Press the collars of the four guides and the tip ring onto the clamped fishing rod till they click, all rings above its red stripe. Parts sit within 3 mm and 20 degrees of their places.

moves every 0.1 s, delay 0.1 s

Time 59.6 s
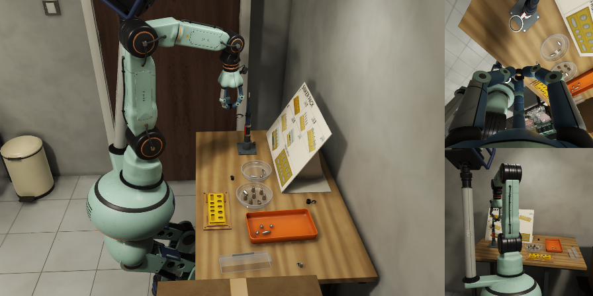C534 R511683592500600500536500407014t500485646i513507646m487508646e437601548

R529463522500484500500
R531475524500486500500
R530488525500489500500
R525500521500492500500
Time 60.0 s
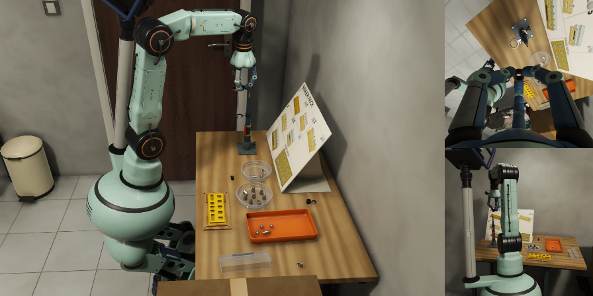C534 R524667603500600500558500419014t500485646i513507646m487508646e448602554

R517507515500494500500
R508507508
hold
R500500501501500499500
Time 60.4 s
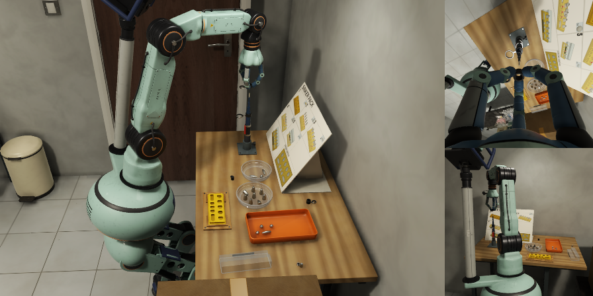C534 R530669608499600500564500423014t500485646i513507646m487508646e457605560

hold
R500500500
R500502500
R500509500
